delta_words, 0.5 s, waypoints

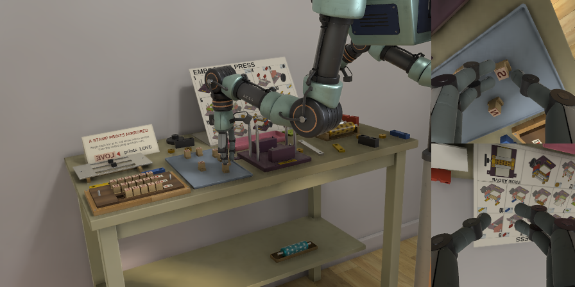R 339 274 1574, -57 58 59, -73 -1 -69, 29, tips 0 -24 146, 12 22 147, -12 22 147. L 2 429 1223, 0 100 0, -23 0 -97, 19, tips 0 18 145, 12 -18 147, -12 -17 146. Base. Camera 479, -2 30 95, 100 7 0

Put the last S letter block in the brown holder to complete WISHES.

R right 0 open 1t500500500i500500500m500500500 L right 1 down 17 away 1 cw 1 close 1t500500500i500500500m500500500 B500500500
